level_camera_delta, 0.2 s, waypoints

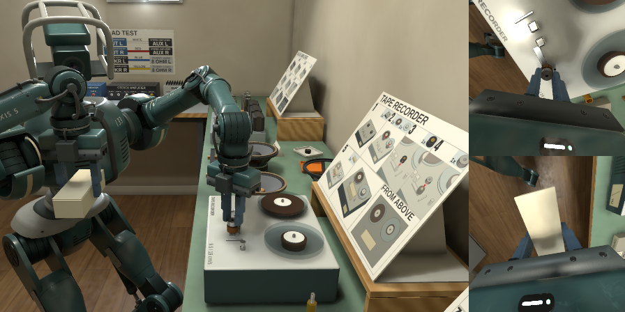R -299 331 672, 0 100 0, 100 0 3, 51. L 2 424 733, 0 100 0, 81 0 -58, 22. Base. Camera 561, 0 35 93, 100 -1 0

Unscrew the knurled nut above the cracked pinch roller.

R500500500500500500490 L500499500500500500514 B500500500
